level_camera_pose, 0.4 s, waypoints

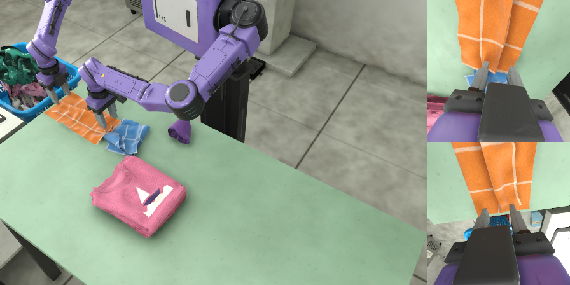R -567 995 1076, 0 100 0, -54 0 -84, 46. L -374 995 957, 0 100 0, 54 0 84, 44. Base. Camera 1835, 0 76 65, 100 0 0
R358749519500600500446500416046 L407749489500600500554500584044 B500500500

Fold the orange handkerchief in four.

R358748519500600500446500416046 L407748489500600500554500584044
